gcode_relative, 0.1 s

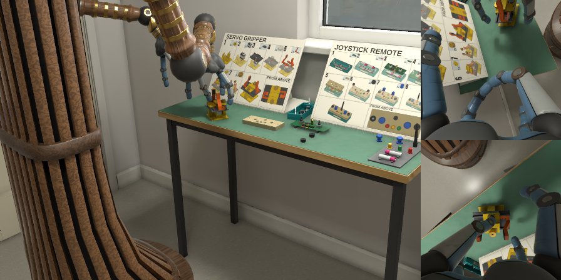R 561 45 82, -1 0 -100, 97 24 -1, 71, tips 0 4 177, 95 0 179, 0 95 179, -94 0 179. L 656 286 147, 26 -56 -79, -91 -43 0, 0, tips 0 8 162, 131 0 169, 0 -8 162, -131 0 169. Base. Camera -637 -1315 629, 61 70 -37, 74 -67 -6

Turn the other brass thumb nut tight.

T1 G91 G1 X0.0 Y0.0 Z0.0 A0.1 B0.1 C-10.8 S74.7
